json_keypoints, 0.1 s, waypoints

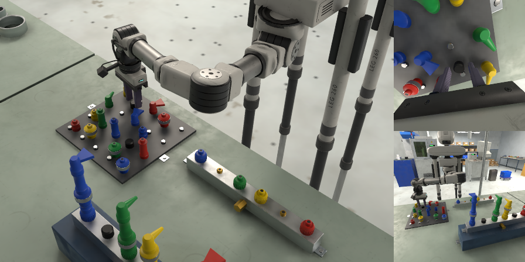R 547 -302 26, 1 1 -100, -14 -99 -1, 41. Base. Camera 1262 645 966, -54 -51 -67, -69 73 0
{"arm": {"points": [546.1, -303.5, 146.5, 551.6, -271.8, 26.9, 543.0, -332.3, 26.1]}, "base": [0.0, 0.0, 0.000]}

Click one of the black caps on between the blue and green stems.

{"arm": {"points": [546.1, -303.0, 137.0, 551.6, -271.4, 17.4, 543.0, -331.9, 16.6]}, "base": [0.0, -0.1, 0.000]}
